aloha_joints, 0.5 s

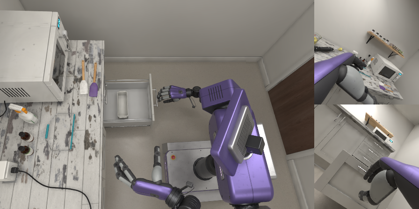R joints -32 -1 42 100 126 -45 -111, 343 -653 367, 67 0 -75, 75 0 67, 55, tips 26 41 217, 36 123 219, 7 123 219, -22 123 213, -48 127 191. L joints 75 23 -32 141 41 -90 117, 631 -10 1186, 21 -92 -32, -98 -21 -5, 168, tips 26 18 216, 37 -182 218, 7 -183 219, -22 -184 213, -49 -181 180. Torso joints 248. Camera 669 167 2274, -13 -38 -92, -99 8 11
[1.305, 0.398, -0.563, 2.452, 0.723, -1.576, 2.040, 1.00, 0.026, 0.018, 0.216, 0.037, -0.182, 0.218, 0.007, -0.183, 0.219, -0.022, -0.184, 0.213, -0.049, -0.181, 0.180, -0.558, -0.016, 0.731, 1.737, 2.204, -0.787, -1.942, 0.33, 0.026, 0.041, 0.217, 0.036, 0.123, 0.219, 0.007, 0.123, 0.219, -0.022, 0.123, 0.213, -0.048, 0.127, 0.191, 0.248]

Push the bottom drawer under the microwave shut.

[1.306, 0.398, -0.564, 2.452, 0.723, -1.575, 2.039, 1.00, 0.026, 0.018, 0.216, 0.037, -0.182, 0.218, 0.007, -0.183, 0.219, -0.022, -0.184, 0.213, -0.049, -0.181, 0.180, -0.454, 0.067, 0.638, 1.736, 2.122, -0.642, -1.855, 0.33, 0.026, 0.042, 0.218, 0.036, 0.123, 0.219, 0.006, 0.125, 0.220, -0.022, 0.123, 0.213, -0.048, 0.127, 0.191, 0.248]
